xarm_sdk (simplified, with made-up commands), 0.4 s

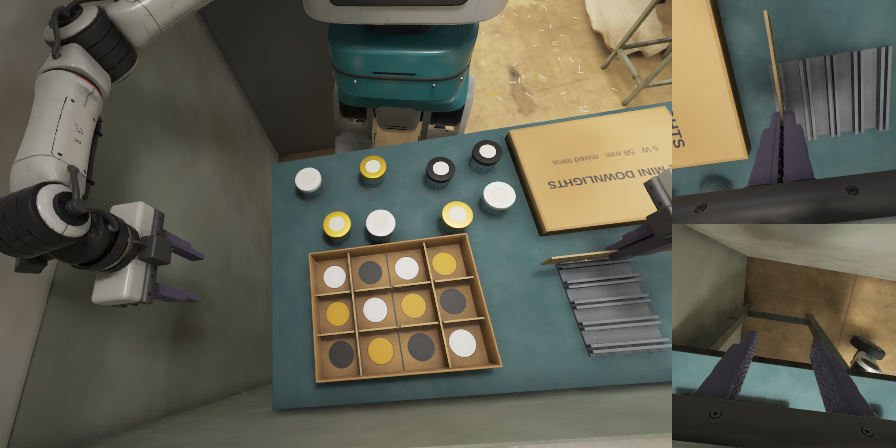R 578 -281 938, 0 0 -100, -95 -30 0, 63. L 394 409 881, 1 0 -100, 95 30 1, 2. Base. Camera 619 59 1425, -33 -21 -92, -21 97 -14
right.set_servo_cartesian([578.2, -280.5, 937.8, -179.9, -0.1, -72.3])
right.set_gripper_position(416)
left.set_servo_cartesian([394.2, 409.3, 881.4, 179.7, 0.1, 107.3])
left.set_gripper_position(12)
base.move(0.0, 0.0, 0.0)

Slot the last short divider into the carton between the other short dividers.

right.set_servo_cartesian([578.2, -280.7, 937.6, -179.9, -0.1, -72.3])
left.set_servo_cartesian([427.0, 336.7, 912.1, 180.0, 0.2, 90.5])
left.set_gripper_position(0)
base.move(-0.2, 0.0, 0.0)
